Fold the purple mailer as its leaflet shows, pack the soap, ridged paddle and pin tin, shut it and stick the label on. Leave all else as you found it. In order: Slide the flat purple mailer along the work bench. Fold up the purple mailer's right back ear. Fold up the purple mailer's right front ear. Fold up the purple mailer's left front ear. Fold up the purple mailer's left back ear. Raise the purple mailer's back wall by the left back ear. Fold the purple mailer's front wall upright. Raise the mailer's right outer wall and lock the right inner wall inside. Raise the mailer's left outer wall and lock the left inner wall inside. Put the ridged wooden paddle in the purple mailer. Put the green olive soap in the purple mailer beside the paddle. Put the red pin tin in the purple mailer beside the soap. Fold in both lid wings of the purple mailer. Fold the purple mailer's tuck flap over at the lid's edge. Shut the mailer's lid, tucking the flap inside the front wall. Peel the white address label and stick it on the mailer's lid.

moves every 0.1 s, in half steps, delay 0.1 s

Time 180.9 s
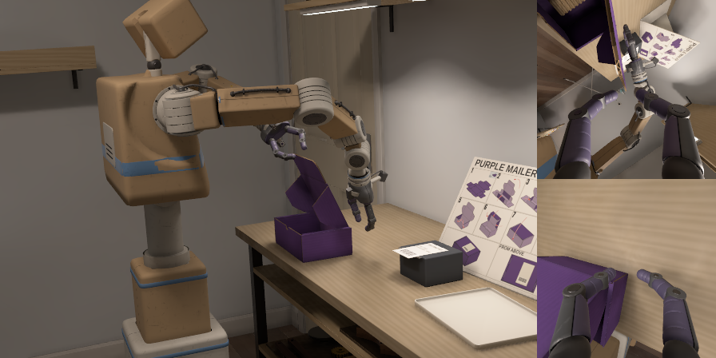C511 R558627733509590543542536417030t500476646i500523647e521535664 L517580762552545428581447526026t500522646i500479647e444530852

L507524503
L504512502
hold
L499498498
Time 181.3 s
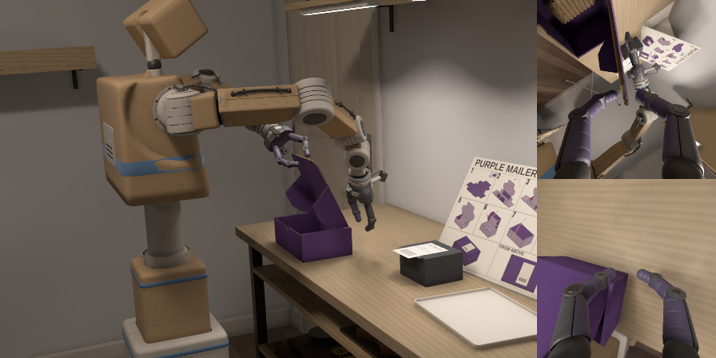C511 R558627733509590543542536417030t500476646i500523647e521535664 L519585763552545428581447526026t500522646i500479647e445532852

hold
Lt500496500i500505500
hold
Lt500496500i500505500
Lt500496501i500505500
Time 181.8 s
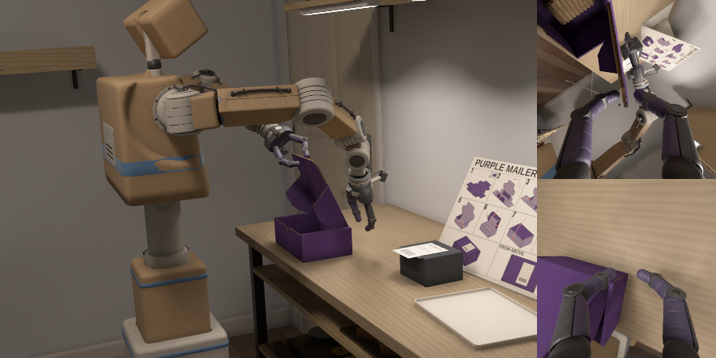C511 R558627733509590543542536417030t500476646i500523647e521535664 L519585763552545428581447526018t500518646i500483647e445532852

Lt500496501i500505500
Lt500495500i500505500
Lt500494500i500506500
Lt500494500i500506500
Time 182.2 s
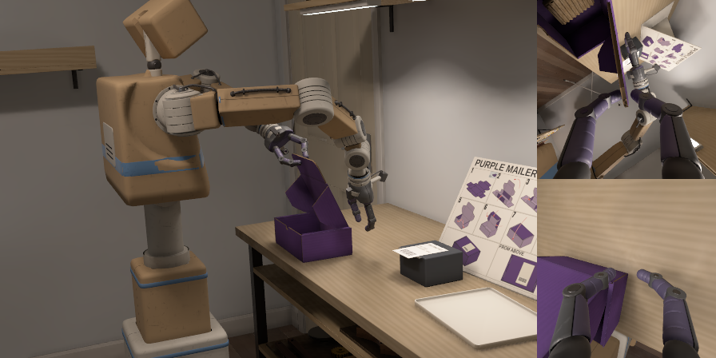C511 R558627733509590543542536417030t500476646i500523647e521535664 L519585763552545428581447526007t500513646i500489647e445532852

Lt500495500i500506500
Lt500494500i500505500
Lt500492496i500513494
Lt500483491i500525485
R497498502 L496500498501500497500t500477485i500534476
